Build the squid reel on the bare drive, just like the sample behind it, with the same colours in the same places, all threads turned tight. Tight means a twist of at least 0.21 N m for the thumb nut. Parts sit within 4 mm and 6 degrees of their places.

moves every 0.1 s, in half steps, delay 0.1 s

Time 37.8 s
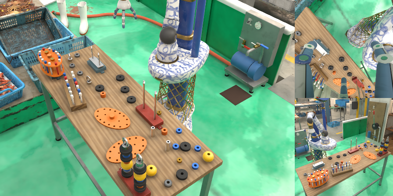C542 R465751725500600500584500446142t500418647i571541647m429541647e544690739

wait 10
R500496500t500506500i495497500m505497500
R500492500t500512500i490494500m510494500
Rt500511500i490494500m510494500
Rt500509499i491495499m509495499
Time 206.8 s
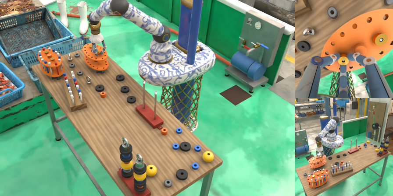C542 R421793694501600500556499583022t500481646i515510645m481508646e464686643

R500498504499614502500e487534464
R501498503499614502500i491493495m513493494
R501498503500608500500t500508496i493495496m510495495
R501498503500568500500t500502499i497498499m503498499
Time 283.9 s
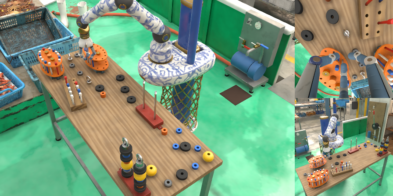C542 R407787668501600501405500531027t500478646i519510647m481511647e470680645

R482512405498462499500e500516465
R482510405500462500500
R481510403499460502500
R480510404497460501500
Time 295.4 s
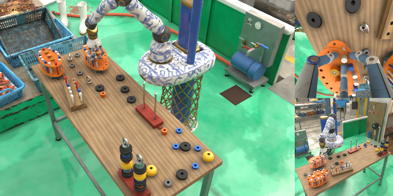C542 R418795682502600501401502515034t500474646i522512646m479513646e469679652

R498466495500502500500t500502500i498499500m500500501
R487454475499506502500t500506498i494497498m507496497
R476456449499510502500t500517493i481489491m521488489
R464478426499514502500t500503500i499499501m503498500
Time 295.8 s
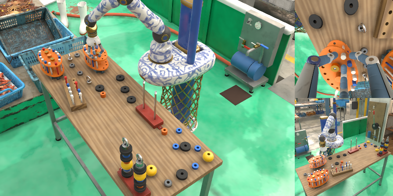C542 R417789681502600500401502517032t500475646i520512646m478513647e472676651

R456500409499518502500t500506498i493496497m508495497
R453512401500520500500t500494504i508505505m492505505
R453512401500522500500t500496502
R455512402499522502500
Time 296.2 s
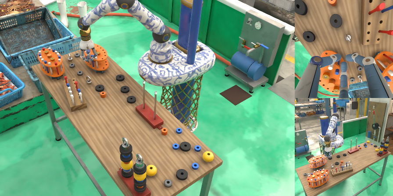C542 R409787663501600501404501529014t500483644i512507644m488507644e472679643

R455512402499520502500
R455510402499520502500
R455510402497520501500i501500500
R455510402497520501500e482552455
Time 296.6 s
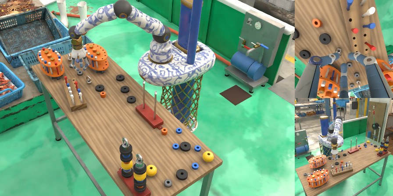C542 R399790643501600501410501543026t500479646i518511647m482511647e468687632

R454510404499520502500
R455512407499518502500
R460514415497518501500
R471522440497512501500
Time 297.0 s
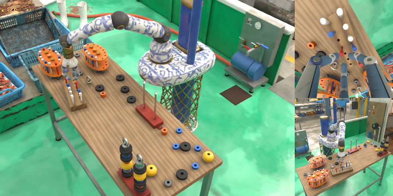C542 R389792623501600501417500556027t500478647i518511647m482511647e464699624

R484526467499506502500
R492518488499504502500
R497506497
hold
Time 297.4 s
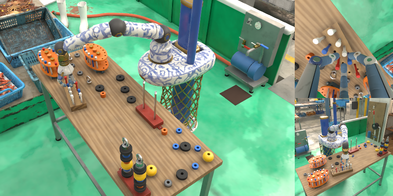C542 R385796614501600501421500561027t500478647i519511647m482511647e461707621

hold
hold
R499514502t500502499i497498499m502498499
R497530501t500505498i492496497m507496497
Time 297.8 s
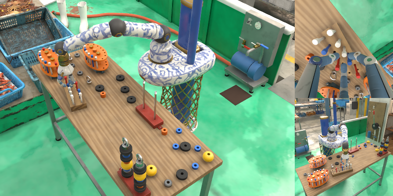C542 R385796614500600500421500561027t500478647i519511647m482511647e461707621

R497538501t500501500i497499499m502499499
R500532500t500504499i495497498m505497498
R502520501t500498501i504502501m497502501
Rm497502502
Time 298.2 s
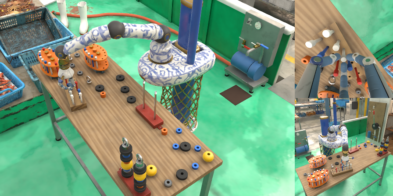C542 R385803614500600500421500561018t500481646i514508645m486508645e459710621

hold
Rt500501501i499499501m500500501
Rt500504500m504498500
Rt500505500i496498500m504497500
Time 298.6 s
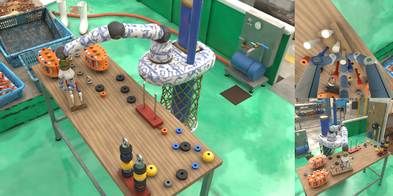C542 R385804614500600500421500561023t500480646i517510646m483510647e459711621

Rt500505500i496498500m504497500
Rt500504500i496498500m504497500
Rt500505500i496498500m505497500
Rt500505498i494496497m507496497
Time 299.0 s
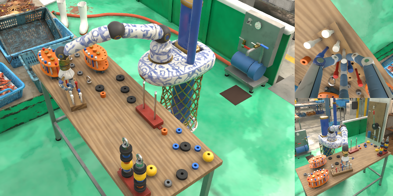C542 R385804614500600500421500561013t500486647i513508647m487507647e459711621

Rt500514492i481489487m519489487
Rt500523484i471483476m529483475
Rt500525483i469482474m531482473
R500500500i470483475
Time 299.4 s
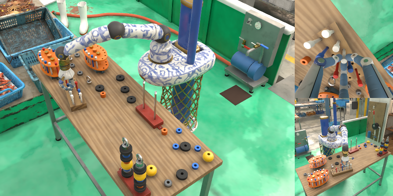C542 R385804614500600500421500561009t500488646i511506646m489506646e459711621

hold
hold
hold
R500480500
R500458500
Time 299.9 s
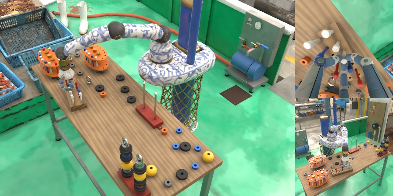C542 R385804614500600500421500561009t500488645i511506646m489506646e459711621

R503428503
R507408509
R517400527500498500500
R528406547e534434517
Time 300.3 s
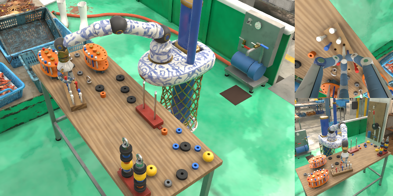C542 R386788616500600500421500561009t500488645i511506646m489506646e462703623

R539426567501496498500e539432521
R550446582501496498500e540432528
R554462593501496498500e542434533
R557470596501496498500e541442537
